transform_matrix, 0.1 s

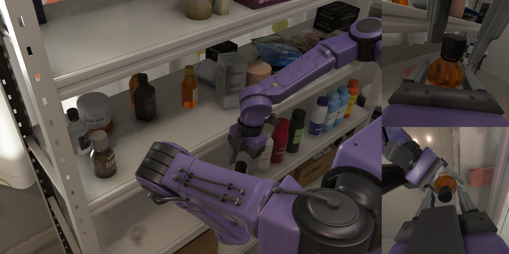R 440 -2 889, -1 13 -99, 100 7 0, 58. L 452 -16 823, 64 -76 -14, -76 -65 0, 75. Camera -35 563 1605, 61 -49 -62, -62 -78 0
right matrix: -0.071 0.997 -0.010 0.440 0.990 0.071 0.125 -0.002 0.126 -0.001 -0.992 0.889; gripper: 0.058
left matrix: 0.090 -0.764 0.639 0.452 -0.110 -0.645 -0.756 -0.016 0.990 -0.002 -0.142 0.823; gripper: 0.075

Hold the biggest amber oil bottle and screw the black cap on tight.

right matrix: -0.074 0.997 0.014 0.440 0.989 0.071 0.127 -0.006 0.126 0.023 -0.992 0.902
left matrix: 0.090 -0.765 0.638 0.452 -0.111 -0.644 -0.757 -0.016 0.990 -0.003 -0.142 0.823; gripper: 0.065
